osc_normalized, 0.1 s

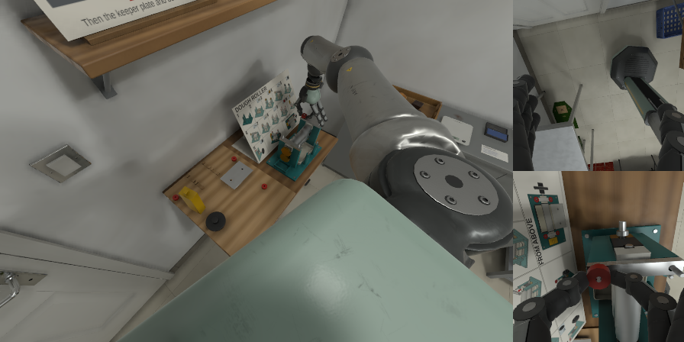R 561 -653 173, 0 0 -100, -97 -26 0, 18, tips 0 -18 144, 23 100 131, 0 17 146, -23 105 127. L 294 468 577, 0 -2 -100, 0 -100 2, 126, tips 0 76 145, 23 -74 147, 0 -74 147, -23 -74 147. Base. Head -36 56. Camera 112 -42 767, 45 -32 -83, -59 -81 0

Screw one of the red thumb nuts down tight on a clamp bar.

[-0.002, -0.006, -0.001, 0.000, 0.007, -0.323, 0.96, 0.000, 0.000, 0.000, 0.000, 0.000, 0.000, 0.000, 0.000, 0.000, 0.000, 0.000, 0.000, 0.000, 0.000, 0.000, 0.000, 0.000, 0.000, -1.00, 0.000, 0.000, 0.000, 0.000, 0.000, 0.000, 0.000, 0.000, 0.000, 0.000, 0.000, 0.000, 0.000, 0.000, 0.000, 0.000, 0.000]
